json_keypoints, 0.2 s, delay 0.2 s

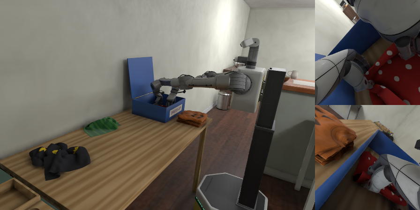R 645 -57 817, 0 0 -100, 0 100 0, 0, tips 16 35 135, 25 50 134, 8 54 136, -11 52 132. L 789 -60 817, 13 11 -99, -3 99 11, 36, tips 14 -25 134, 25 -77 135, 7 -77 135, -12 -77 132. Base. Camera -93 1580 1426, 45 -84 -31, -87 -49 7
{"right": {"points": [645.1, -57.0, 936.6, 645.1, -66.9, 816.6, 645.1, -46.4, 816.6], "thumb": [16.0, 35.3, 134.8], "index": [25.0, 50.4, 134.5], "middle": [8.1, 53.5, 136.5], "ring": [-11.3, 51.6, 131.8]}, "left": {"points": [773.3, -72.8, 934.8, 788.5, -31.9, 819.5, 790.3, -87.6, 813.6], "thumb": [14.3, -24.6, 134.2], "index": [25.0, -76.8, 135.0], "middle": [6.7, -76.7, 135.1], "ring": [-11.6, -76.6, 131.7]}, "base": [0.0, 0.0, 0.000]}

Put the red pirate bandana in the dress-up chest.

{"right": {"points": [645.2, -57.5, 935.5, 645.2, -67.6, 815.5, 645.2, -47.6, 815.5], "thumb": [22.0, 81.5, 110.8], "index": [17.4, 28.4, 122.1], "middle": [4.7, 37.9, 127.7], "ring": [-11.3, 52.0, 131.6]}, "left": {"points": [769.9, -71.6, 962.7, 784.9, -38.2, 846.4, 787.2, -81.1, 842.4], "thumb": [15.7, -31.1, 134.2], "index": [25.0, -70.7, 135.0], "middle": [6.6, -69.6, 135.1], "ring": [-11.6, -67.2, 131.7]}, "base": [0.0, -0.1, 0.000]}
